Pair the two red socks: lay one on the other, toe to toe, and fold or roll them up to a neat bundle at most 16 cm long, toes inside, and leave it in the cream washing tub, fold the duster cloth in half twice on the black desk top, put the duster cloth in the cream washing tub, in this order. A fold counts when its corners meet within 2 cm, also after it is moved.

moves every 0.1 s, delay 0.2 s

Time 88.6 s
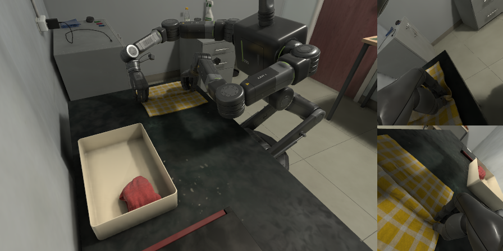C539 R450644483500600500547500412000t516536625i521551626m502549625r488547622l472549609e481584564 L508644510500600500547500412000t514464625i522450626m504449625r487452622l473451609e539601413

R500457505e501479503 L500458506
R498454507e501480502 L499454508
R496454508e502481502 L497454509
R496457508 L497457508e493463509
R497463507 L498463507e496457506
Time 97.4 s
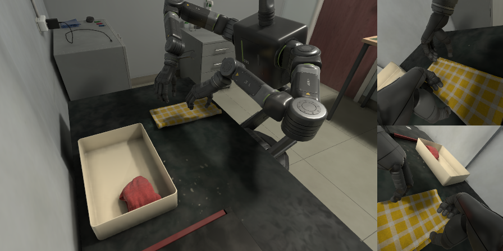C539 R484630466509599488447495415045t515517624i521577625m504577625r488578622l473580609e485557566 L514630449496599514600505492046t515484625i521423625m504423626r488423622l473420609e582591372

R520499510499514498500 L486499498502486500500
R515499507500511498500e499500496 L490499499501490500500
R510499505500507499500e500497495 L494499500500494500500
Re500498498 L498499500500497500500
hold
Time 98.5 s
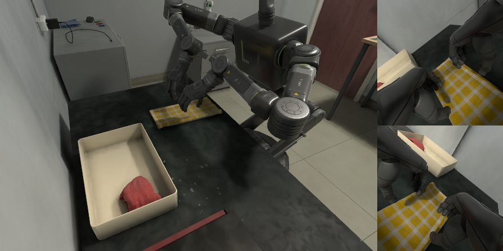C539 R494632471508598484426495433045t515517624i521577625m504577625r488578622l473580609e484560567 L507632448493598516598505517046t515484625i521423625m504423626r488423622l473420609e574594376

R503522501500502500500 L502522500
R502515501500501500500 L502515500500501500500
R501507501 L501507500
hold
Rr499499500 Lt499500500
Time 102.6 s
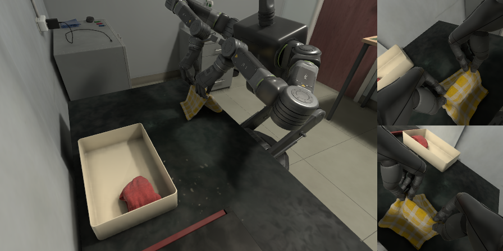C539 R512614478527596492423516438002t516535625i522551626m505553625r487547622l472549610e489547570 L524614455513596525598484511000t515462624i522449626m503447625r488453622l472451609e573581375

R509486505502499496500 L510487503
R503495503
hold
hold
hold
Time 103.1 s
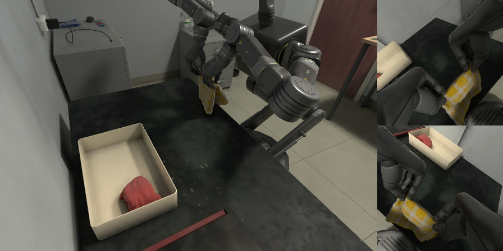C539 R517607480533594494425523438002t516535625i522551626m505553625r487547622l472549610e491545572 L529607457518594527597478511000t514462624i522449626m503447625r488453622l472451609e572577375

hold
hold
L502499499
hold
hold
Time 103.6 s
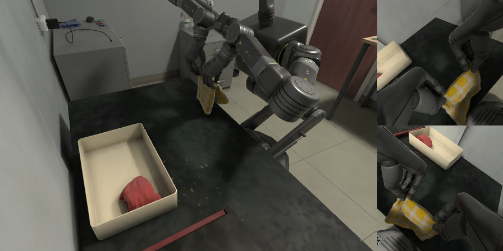C539 R517607480533594494425523438002t516535625i522551626m505553625r487547622l472549610e491545572 L529607457518594527597478511000t514462624i522449626m503447625r488453622l472451609e572577375

hold
hold
hold
hold
hold
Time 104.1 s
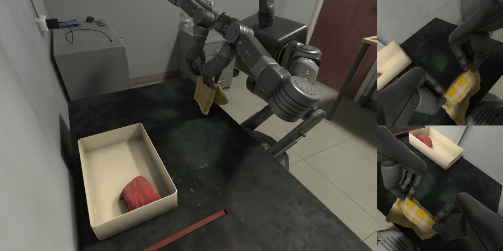C539 R517607480533594494425523438002t516535625i522551626m505553625r487547622l472549610e491545572 L529607457518594527597478511000t514462624i522449626m503447625r488453622l472451609e572577375

hold
hold
hold
hold
hold
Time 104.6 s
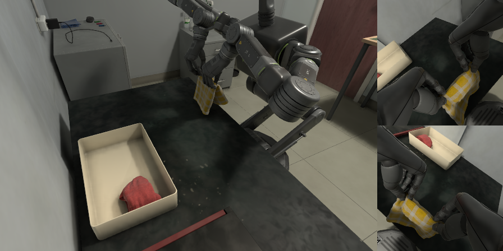C539 R517607480533594494425523438002t516535625i522551626m505553625r487547622l472549610e491545572 L529607457518594527597478511000t514462624i522449626m503447625r488453622l472451609e572577375

hold
hold
R494505498 L495506497
R486512495500500500500 L487513493
R475517490e493511496 L476517488
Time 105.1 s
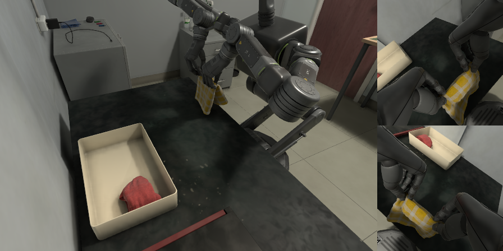C539 R517608480533594494425523438002t516535625i522551626m505553625r487547622l472549610e491545572 L529608457518594527597478511000t514462624i522449626m503447625r488453622l472451609e572577375

R465517486e492513494 L466516485
R460517484e491515492 L461517483
R458518484e491515491 L459518482
R459522484e491516488 L460522482e496509502
R461526485e491517486 L462526483e493513505
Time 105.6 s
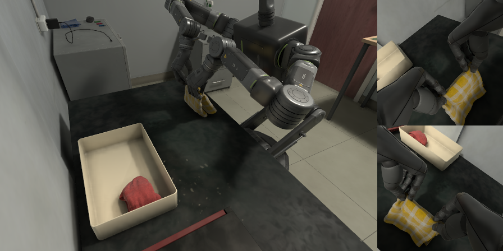C539 R501617473533594494425523438002t516535625i522551626m505553625r487547622l472549610e487551568 L512617450519594527597477511000t514462624i522449626m503447625r488453622l472451609e571583376

R464529486 L465528484e492516507
R466530487 L467530485e491517508
R467527488 L468528486e490514508
R467524487 L468525486e489512509
R467519487499500502500 L468519486499500502500
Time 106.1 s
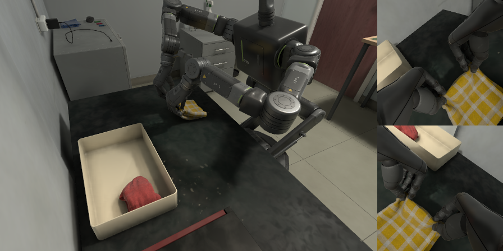C539 R481632465534594495425523438002t516535625i522551626m505553625r487547622l472549610e483560561 L492632442519594527597477511000t514462624i522449626m503447625r488453622l472451609e567590379

R468514488499500503500 L469513486
R473509490 L474509488499500502500
R479505492499500502500 L480505491
R488501496 L489502495
hold
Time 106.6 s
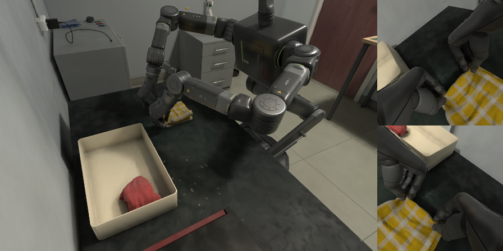C539 R465641458532595494424521438002t516535625i522551626m505553625r487547622l472549610e480568553 L477641435517595527597479511000t514462624i522449626m503447625r488453622l472451609e561595384

hold
L501498499
R499498500
hold
hold
hold
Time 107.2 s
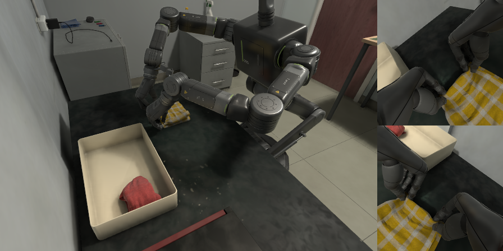C539 R463642457531595493424520438002t516535625i522551626m505553625r487547622l472549610e480569551 L475641434517595526597480511000t514462624i522449626m503447625r488453622l472451609e560595385

R501497501t505544475i496474486m500489494r500502500l500501500 Lt507459476i495526486m501510494r500499500l500499500
R500496501t502527488i498491496m499500498r500509501l497509501 L501497500t504477489i498511495m501500498r499491500l498492501
R500496501t500499498i499512501m499514500r499520502l499522501 L501496500t501504499i499489500m501486500r499481502l499481501
R500495501t499484500i499521499m500516500r500527501l500523500 L501495500499500501500t500519500i499480500m501481500r499473501l500479500
R502489501498500504500t499480500i500520498m500518500r501519499l502514499 L502490500498500504500t500523501i499479499m501482500r501481499
R505482501497500508500t499483500i500515497r501508498l502508499e503486508 L504483502497500508500t500518501i498484498m500490500r501492498l501492499
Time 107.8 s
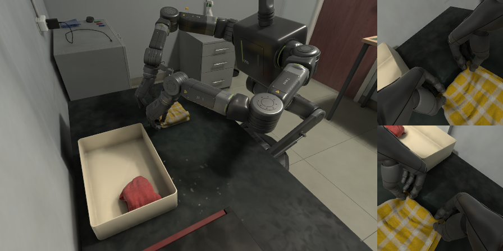C539 R463641457530595493424520438009t516536623i521559627m504562625r487561623l470564611e480569552 L475641434517595526597480511007t515462623i522442626m504438625r487439623l470438611e560595385

R512480504496500511500t500494500i500505499m500505500r500502499 L508480504496500511500t500506500i499494499m500497500r501498499l501494499
R517481507495500512500t500500501l501503499 L513481505495500513500i499500500
R519488508495500511500t500502500i500498501r500501500 L515486506496500511500t500499500
R517492507496500509500 L514491507497500509500i500501500
R511496504 L509496505498500505500
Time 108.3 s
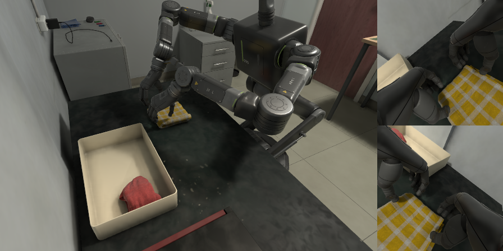C539 R467633459514598487422502437042t515518625i521576625m504575625r487575622l473576609e482563557 L478633435500598519599498512042t515482624i521425625m504425625r488425622l472424609e564593381

hold
R501499500500500500500
L501499500
Le500496499
hold
